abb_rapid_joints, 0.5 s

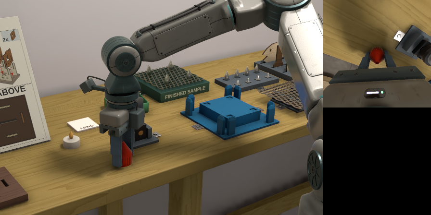R joints 28 56 80 111 -60 70 -138, 475 204 17, -1 0 -100, 55 -83 -1, 41. Torso joints 441. Camera -432 680 576, 78 -49 -40, -53 -85 1
MoveAbsJ [27.5,55.9,80.3,111.1,-59.6,70.5,-138.5], vmax, fine, tool0;
g_MoveTo 40.6;
Set_torso [440.7];

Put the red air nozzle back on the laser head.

MoveAbsJ [30.2,51.0,85.9,106.5,-52.4,76.4,-140.9], vmax, fine, tool0;
g_MoveTo 30.6;
